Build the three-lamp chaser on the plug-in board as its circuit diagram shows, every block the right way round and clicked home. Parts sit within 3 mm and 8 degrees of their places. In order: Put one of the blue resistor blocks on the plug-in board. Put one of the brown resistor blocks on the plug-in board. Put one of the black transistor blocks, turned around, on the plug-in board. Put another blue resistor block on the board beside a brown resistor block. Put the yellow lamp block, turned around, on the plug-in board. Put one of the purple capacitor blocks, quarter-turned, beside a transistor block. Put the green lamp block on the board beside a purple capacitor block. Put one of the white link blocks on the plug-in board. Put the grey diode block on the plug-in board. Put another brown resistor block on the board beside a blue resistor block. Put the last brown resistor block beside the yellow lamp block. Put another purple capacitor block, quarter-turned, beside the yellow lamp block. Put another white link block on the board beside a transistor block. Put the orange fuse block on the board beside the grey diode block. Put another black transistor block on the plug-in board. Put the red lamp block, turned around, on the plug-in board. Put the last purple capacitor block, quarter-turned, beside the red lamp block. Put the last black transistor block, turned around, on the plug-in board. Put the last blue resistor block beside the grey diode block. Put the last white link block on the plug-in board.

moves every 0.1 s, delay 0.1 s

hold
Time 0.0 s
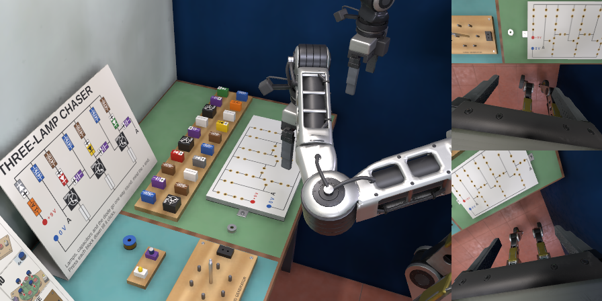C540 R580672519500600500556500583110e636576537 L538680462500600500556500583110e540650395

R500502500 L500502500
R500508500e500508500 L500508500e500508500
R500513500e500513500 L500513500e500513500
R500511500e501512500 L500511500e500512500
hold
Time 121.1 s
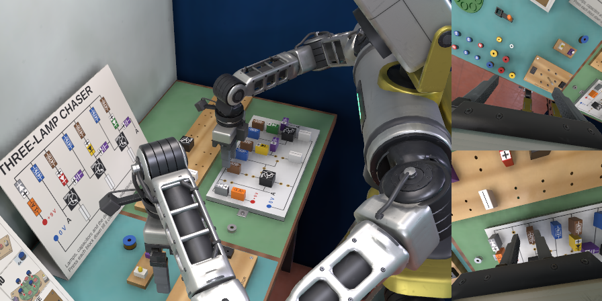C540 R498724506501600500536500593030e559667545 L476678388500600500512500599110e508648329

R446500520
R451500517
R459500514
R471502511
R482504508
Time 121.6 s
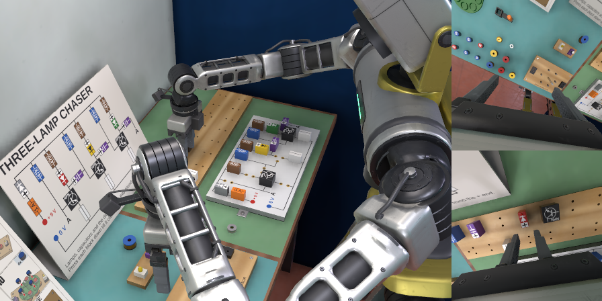C540 R470724516501600499536500593030e539667535 L476678388500600500512500599110e508648329

R491504504
hold
hold
hold
R500510500
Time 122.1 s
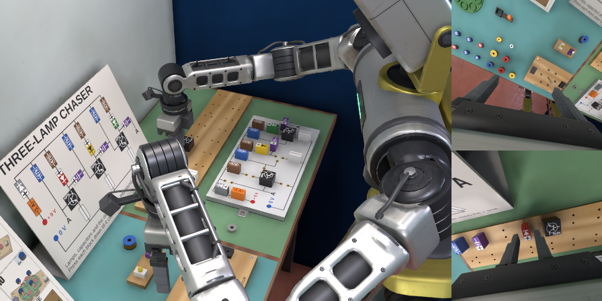C540 R467725518500600500536500593030e537667533 L476678388500600500512500599110e508648329

R500518499
R500518499
R499511500
R500505500
hold
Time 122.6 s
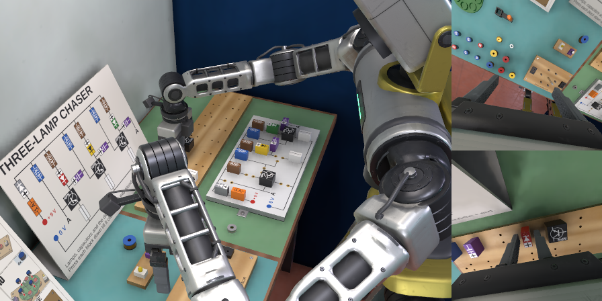C540 R467732518500600500536500593030e537670531 L476678388500600500512500599110e508648329

hold
R500500500500500500470
hold
hold
hold
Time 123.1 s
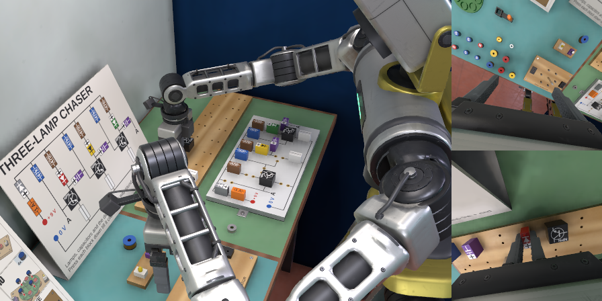C540 R467732518500600500536500593015e537670532 L476678388500600500512500599110e508648329

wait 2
R499493500e499494504
R499485500
R500479501
R501476500500499500500
R504477499500494500500
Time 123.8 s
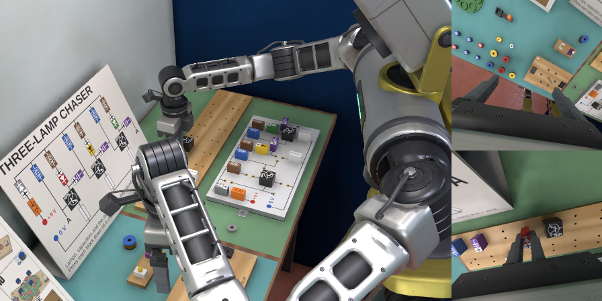C540 R467724518500600500535500594015e537666534 L476678388500600500512500599110e508648329

R508482498500486500500
R514490496500475500500
R519497494500465499500
R524500493500456499500
R527500492500450500500
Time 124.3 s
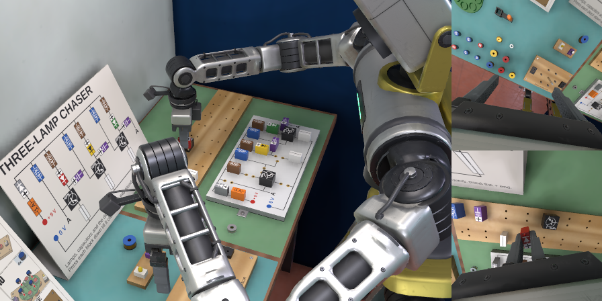C540 R475719515500600500485500599015e543664540 L476678388500600500512500599110e508648329

R528500491500447500500
R529500491500446499500
R528500491500447499500
R528501491500447499500
R528501491500447500500
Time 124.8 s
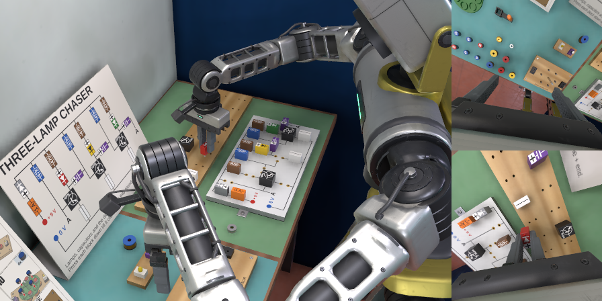C540 R489719511500600500414500551015e550660546 L476678388500600500512500599110e508648329

R528500491500447500500
R529500492500446500500
R529500492500446499500
R528500491500447499500
R527500491500448500500
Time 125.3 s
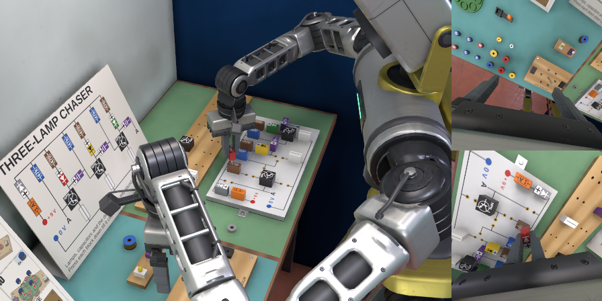C540 R504719506500600500410500457015e558655551 L476678388500600500512500599110e508648329

R525500493500453500500
R521501494500461499500
R514505495500472499500
R509510497500483500500
R505516499500492500500
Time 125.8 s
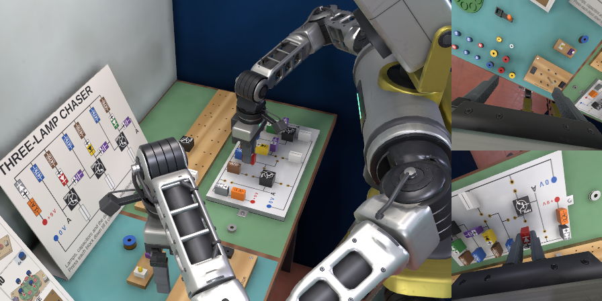C540 R514720502500600500460500408015e563652553 L476678388500600500512500599110e508648329

R502520499
R500514500
hold
hold
hold
R499502499
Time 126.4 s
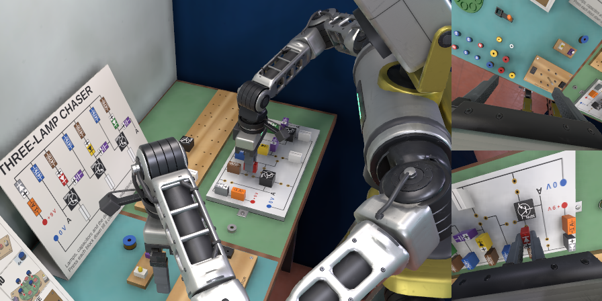C540 R515726502500600500464500407015e563654553 L476678388500600500512500599110e508648329

R499505499
R499509499
R500511500
R500511500e498501499
R500510500
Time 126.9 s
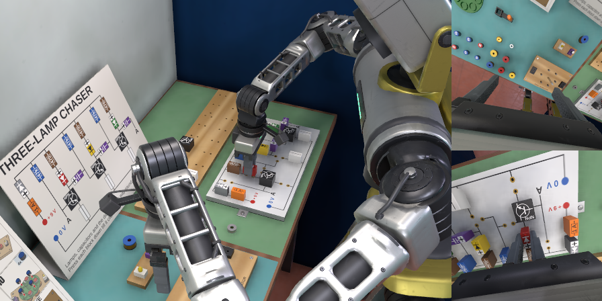C540 R515730502500600500463500407015e562656552 L476678388500600500512500599110e508648329

R500507500
R500505500
R500503500
R500500500
hold
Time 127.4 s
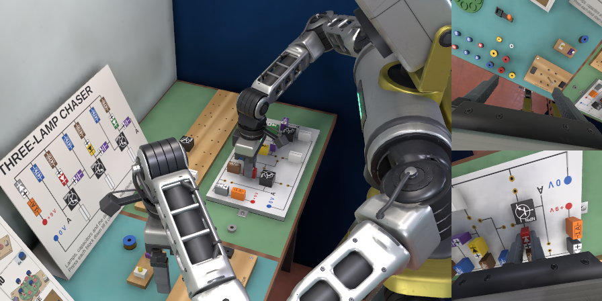C540 R515731502500600500463500407015e562655552 L476678388500600500512500599110e508648329

hold
R500499500500499500515
hold
R499499500500500500500
hold
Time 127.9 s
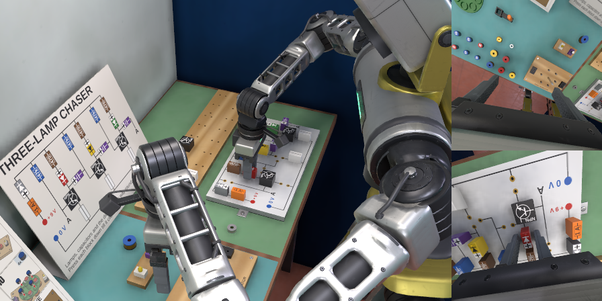C540 R515731502500600500464500407030e562655552 L476678388500600500512500599110e508648329

R500498500
R500489500
R499481500500501500500
R496483500500507500500
R492490498500514500500
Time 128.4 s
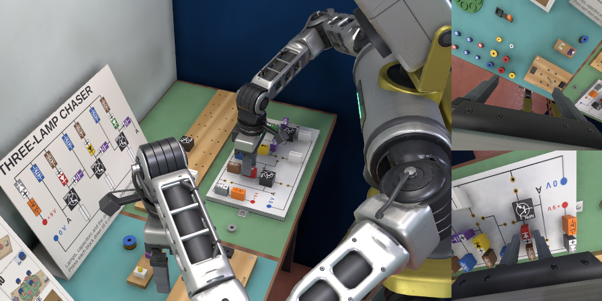C540 R515726502500600500462500407030e562653553 L476678388500600500512500599110e508648329

R483495497500525500500
R477499495500535500500
R471500494500545500500
R468500494500550500500
R466500494500553500500
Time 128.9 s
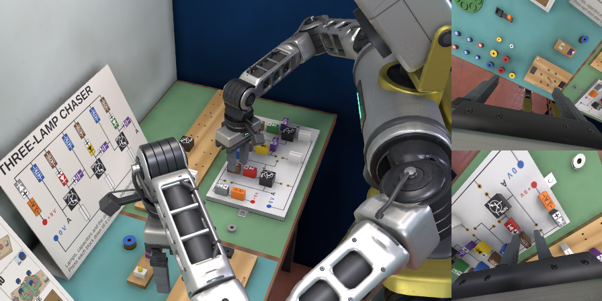C540 R503724500500600500416500445030e554660548 L476678388500600500512500599110e508648329

R466500493500554500500
R466500493500553500500
R466500494500553501500
R467500494500553501500
R467500494500554500500
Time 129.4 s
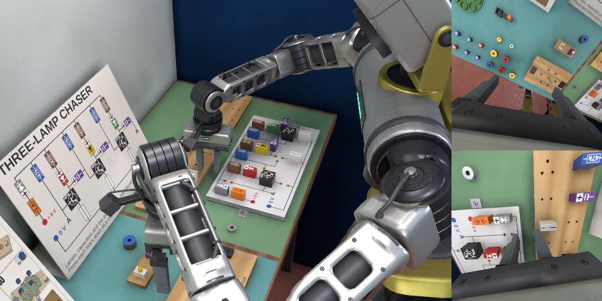C540 R487724497500600500405500530030e545667539 L476678388500600500512500599110e508648329

R466500493500554500500
R466500493501553500500
R466500493501553500500e477504474
R467500494500552500500e478501474
R470499495500547501500
